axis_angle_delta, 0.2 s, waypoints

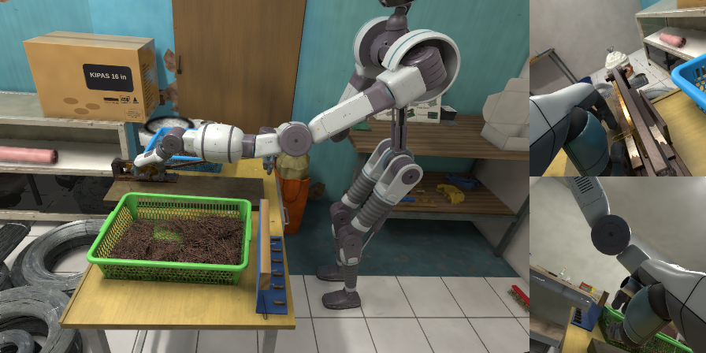R 499 122 121, 4 84 -55, 12 54 83, 24, tips 21 35 154, 30 79 154, 6 81 154. L 991 140 49, 5 -13 -99, -100 -3 -5, 13, tips 24 -35 133, 26 -81 135, 8 -54 93. Base. Camera 634 1310 816, -8 -85 -53, -100 5 8

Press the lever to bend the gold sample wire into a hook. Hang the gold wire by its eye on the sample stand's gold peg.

right position: -0.1 0.2 -0.1; rotation: 0.99 0.16 0.00 3.0; gripper: 1.8; thumb: 0.0 0.0 0.0; index: 0.0 -1.3 -0.3; middle: 0.0 0.0 0.0
left position: 0.2 0.0 -0.2; rotation: -0.29 0.96 0.04 0.1; thumb: 0.0 0.0 0.0; index: 0.0 0.0 0.1; middle: 0.0 0.0 0.0
base: 0.0 0.0 0.0
